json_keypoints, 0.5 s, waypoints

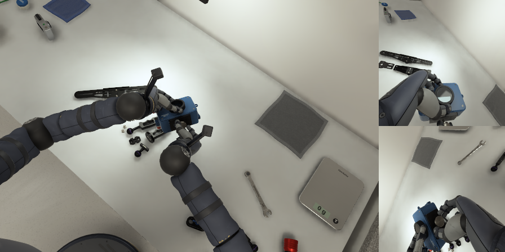R 615 43 203, 50 76 -41, 31 -60 -74, 31, tips 15 24 125, 24 69 125, 7 69 126, -10 40 66, -21 39 60. L 652 108 214, 52 -56 -64, -36 -83 43, 31, tips 15 -16 124, 16 -79 126, 6 -45 62, -10 -43 56, -22 -42 51. Camera 278 -169 1019, 39 22 -90, 63 -77 8
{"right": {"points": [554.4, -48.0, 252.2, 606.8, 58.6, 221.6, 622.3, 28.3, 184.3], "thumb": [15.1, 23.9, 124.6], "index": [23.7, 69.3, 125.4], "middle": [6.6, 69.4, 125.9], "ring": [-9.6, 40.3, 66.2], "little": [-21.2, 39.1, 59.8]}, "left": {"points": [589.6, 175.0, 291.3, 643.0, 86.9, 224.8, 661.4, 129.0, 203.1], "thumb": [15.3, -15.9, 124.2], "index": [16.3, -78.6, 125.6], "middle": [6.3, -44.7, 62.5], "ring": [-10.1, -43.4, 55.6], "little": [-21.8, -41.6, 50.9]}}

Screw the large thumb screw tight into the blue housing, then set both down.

{"right": {"points": [554.4, -46.9, 253.0, 610.5, 52.9, 214.3, 619.3, 35.4, 192.8], "thumb": [15.2, 28.5, 124.9], "index": [23.7, 64.6, 125.6], "middle": [6.7, 63.1, 125.4], "little": [-21.0, 39.1, 59.9]}, "left": {"points": [589.4, 174.3, 292.5, 645.8, 92.5, 222.9, 658.9, 122.5, 207.6], "thumb": [20.5, -51.0, 114.4], "index": [19.0, -43.1, 114.5], "middle": [6.3, -44.7, 62.4], "ring": [-10.2, -43.7, 55.4], "little": [-21.4, -41.5, 50.9]}}
